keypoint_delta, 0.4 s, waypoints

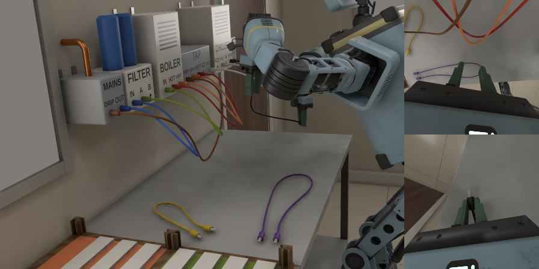R 386 551 1975, 1 100 0, 27 0 -96, 14. L 140 304 1508, -12 99 10, 63 0 78, 35. Base. Camera 613, -2 28 96, 100 7 0

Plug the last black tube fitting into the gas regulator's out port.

R492435515511498501521498540 L500500500 B500500500
